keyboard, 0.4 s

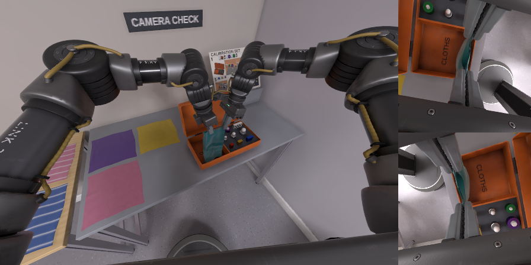R 115 414 441, -22 97 -13, -39 4 92, 3. L 49 415 410, 25 97 7, 39 -4 -92, 2. Base. Head -5 46. Camera 661, 0 72 69, 100 0 0

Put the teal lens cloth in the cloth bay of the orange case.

R> a10 f21 w21 i1 z3 L> a10 f22 w20 i1 j1 x2
